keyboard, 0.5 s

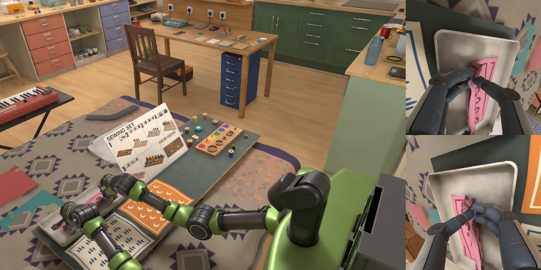R -455 1004 981, -39 88 28, 72 48 -51, 0, tips 0 -6 142, 12 6 145, -12 7 145. L -564 1004 820, -39 88 26, -71 -47 52, 0, tips 0 6 141, 12 -6 144, -12 -6 144. Base. Camera 1042, -1 56 83, 100 1 0

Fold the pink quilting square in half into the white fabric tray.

R> z35 thumb 0 -38 12 index 0 33 8 middle 0 34 9 L> s1 z35 thumb 0 36 12 index 0 -33 8 middle 0 -33 8
